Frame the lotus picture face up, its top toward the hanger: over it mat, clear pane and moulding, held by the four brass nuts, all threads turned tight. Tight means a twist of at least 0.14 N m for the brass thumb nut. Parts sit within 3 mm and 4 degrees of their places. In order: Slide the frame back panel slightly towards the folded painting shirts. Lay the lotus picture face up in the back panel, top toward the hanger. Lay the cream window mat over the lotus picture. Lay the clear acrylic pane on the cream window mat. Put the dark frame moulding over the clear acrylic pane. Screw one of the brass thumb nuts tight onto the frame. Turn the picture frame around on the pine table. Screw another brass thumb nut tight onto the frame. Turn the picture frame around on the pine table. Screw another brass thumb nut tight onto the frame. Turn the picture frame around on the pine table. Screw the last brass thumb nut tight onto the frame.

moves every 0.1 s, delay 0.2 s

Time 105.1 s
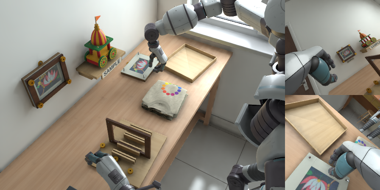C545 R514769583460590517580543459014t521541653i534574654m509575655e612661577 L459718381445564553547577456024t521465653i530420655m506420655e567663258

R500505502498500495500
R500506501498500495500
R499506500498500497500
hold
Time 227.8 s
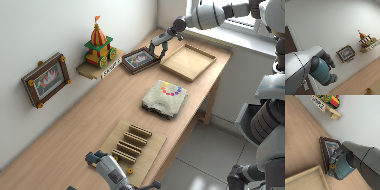C545 R522766608494600500400494502018t521538653i534575654m509576655e651668583 L459718381445564553547577456024t521465653i530420655m506420655e567663258

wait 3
R500500500
hold
hold
R500501501500509499500
R501501500500517499500
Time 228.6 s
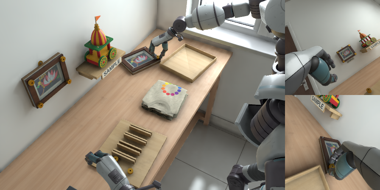C545 R522767608494600501400494502014t522540653i533574654m508574654e651668583 L459718381445564553547577456024t521465653i530420655m506420655e567663258

R501500499500518500500t502522493i499490497
R500500500500513501500t503520494i499491498e505502500
R499500501500508501500t505523492i498490497m500487494
Rt506526491i497490497m500486494
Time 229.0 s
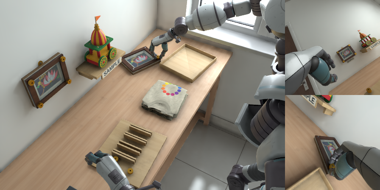C545 R522767608495600501403495522013t519540652i534573654m508575655e651665583 L459718381445564553547577456024t521465653i530420655m506420655e567663258

Rt507528490i497489496m499485493
hold
Rt508527491
R500500500500503499500t508525491i498490496m499486494
R500501500500510499500
